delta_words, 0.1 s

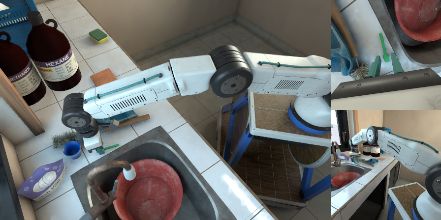R -231 732 397, 7 100 3, 33 0 -94, 29. Camera 1555, 0 79 61, 100 -1 0

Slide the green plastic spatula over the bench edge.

R right 1 down 9 away 1
